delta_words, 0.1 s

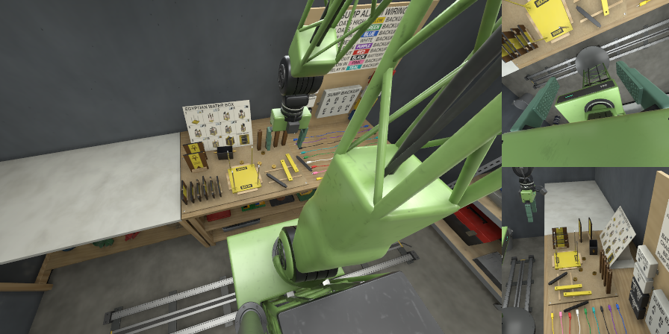R 120 440 423, 0 100 0, 99 0 13, 104. Camera 869, 0 81 59, 100 0 0

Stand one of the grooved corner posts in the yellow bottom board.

R down 3
